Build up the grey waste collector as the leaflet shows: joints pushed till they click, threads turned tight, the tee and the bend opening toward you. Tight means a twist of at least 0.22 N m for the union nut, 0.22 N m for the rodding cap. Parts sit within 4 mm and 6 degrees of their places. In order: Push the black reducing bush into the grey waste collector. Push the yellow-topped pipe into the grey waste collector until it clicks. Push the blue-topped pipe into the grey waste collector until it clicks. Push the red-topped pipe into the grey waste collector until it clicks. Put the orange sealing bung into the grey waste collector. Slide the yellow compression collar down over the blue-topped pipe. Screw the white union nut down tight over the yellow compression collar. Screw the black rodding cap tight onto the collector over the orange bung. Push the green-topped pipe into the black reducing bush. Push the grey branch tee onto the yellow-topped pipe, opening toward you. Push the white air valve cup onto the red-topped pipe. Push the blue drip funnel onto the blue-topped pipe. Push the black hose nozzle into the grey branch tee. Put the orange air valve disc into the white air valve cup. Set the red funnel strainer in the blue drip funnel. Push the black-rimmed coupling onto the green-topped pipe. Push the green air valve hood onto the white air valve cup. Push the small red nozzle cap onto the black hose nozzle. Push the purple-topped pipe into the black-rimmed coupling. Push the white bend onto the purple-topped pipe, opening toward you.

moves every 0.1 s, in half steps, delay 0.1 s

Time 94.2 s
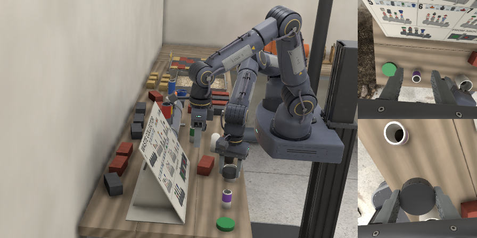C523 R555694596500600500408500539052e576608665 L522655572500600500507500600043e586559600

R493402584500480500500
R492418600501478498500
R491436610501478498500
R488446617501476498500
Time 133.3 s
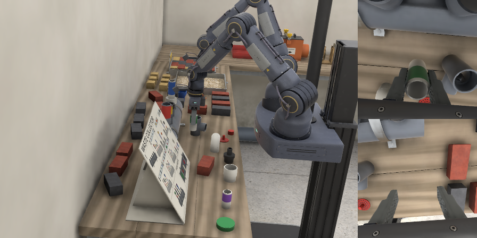C523 R535673762500600500507500600062e590558756 L525689701500600500507500600031e563574661

L452384521
L435400528
L417422536
L411444541
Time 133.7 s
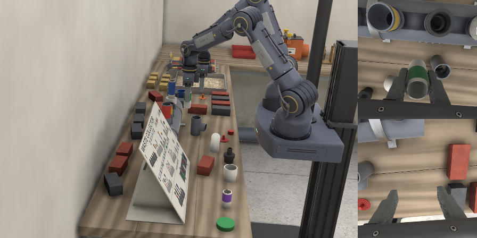C523 R535673762500600500507500600062e590558756 L515664705500600500507500600031e566570658

L424478535
L446504522
L475512510
L493504502
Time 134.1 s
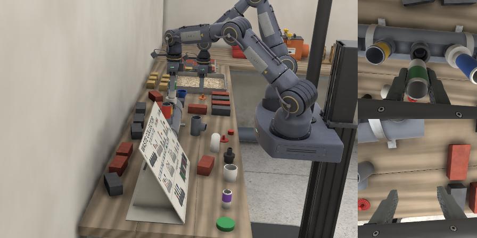C523 R535673762500600500507500600062e590558756 L499658713500600500507500600031e558581664

L501500498
hold
hold
hold
L500516500
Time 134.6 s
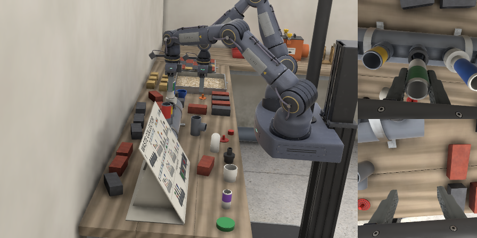C523 R535673762500600500507500600062e590558756 L498659713500600500507500600031e558582665

L499532502
L497538500
L501532498
L501530498
